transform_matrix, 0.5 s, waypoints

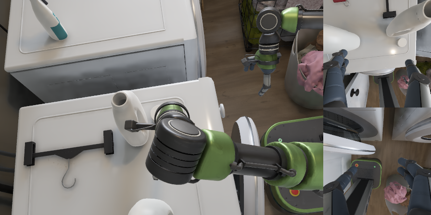R 370 -217 877, 17 10 -98, 15 -99 -8, 94, tips 0 -56 146, 12 55 147, -12 55 147. L 698 73 1237, 20 -4 -98, -21 -98 0, 126, tips 0 75 145, 12 -74 147, -12 -74 147. Camera 653 263 1885, 6 -39 -92, -99 12 -11
right matrix: 0.975 0.146 0.168 0.370 0.130 -0.986 0.103 -0.217 0.181 -0.079 -0.980 0.877; gripper: 0.094; thumb: 0.000 -0.056 0.146; index: 0.012 0.055 0.147; middle: -0.012 0.055 0.147
left matrix: 0.958 -0.207 0.198 0.698 -0.203 -0.978 -0.040 0.073 0.202 -0.002 -0.979 1.237; gripper: 0.126; thumb: 0.000 0.075 0.145; index: 0.012 -0.074 0.147; middle: -0.012 -0.074 0.147

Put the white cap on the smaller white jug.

right matrix: 0.845 0.328 0.422 0.449 0.277 -0.944 0.179 -0.196 0.457 -0.034 -0.889 0.984; gripper: 0.077; thumb: 0.000 -0.042 0.145; index: 0.012 0.044 0.147; middle: -0.012 0.044 0.147
left matrix: 0.871 -0.140 0.470 0.693 -0.126 -0.990 -0.062 0.093 0.474 -0.005 -0.880 1.192
